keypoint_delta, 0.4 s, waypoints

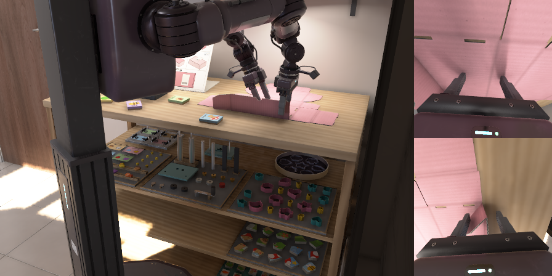R 275 463 1317, -4 100 7, -44 5 -89, 60. L 226 488 1490, 40 89 -21, 47 0 88, 80. Base. Camera 506, 0 40 92, 100 0 0

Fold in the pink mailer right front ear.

R487497511493505490493496490 L500508500501502505496502497 B500500500
